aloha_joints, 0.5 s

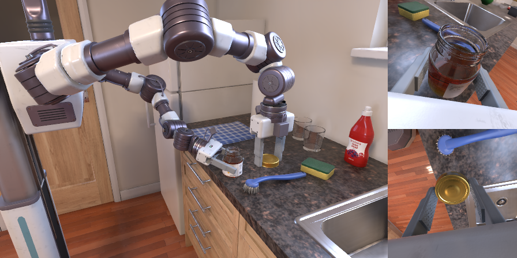R joints 113 34 -137 65 -67 31 -154, 597 -391 1051, -1 0 -100, 100 4 -1, 58. L joints 70 -1 -123 76 25 -30 -95, 594 -240 957, 62 -74 -26, -77 -64 0, 69. Torso joints 804. Camera 190 -880 1399, 33 87 -37, 93 -37 -3
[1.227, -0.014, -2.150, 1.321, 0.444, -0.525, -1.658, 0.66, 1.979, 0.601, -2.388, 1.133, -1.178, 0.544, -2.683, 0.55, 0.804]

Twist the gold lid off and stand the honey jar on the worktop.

[1.204, -0.020, -2.160, 1.292, 0.465, -0.510, -1.667, 0.92, 1.779, 0.622, -2.349, 0.980, -1.092, 0.489, -2.748, 0.47, 0.804]
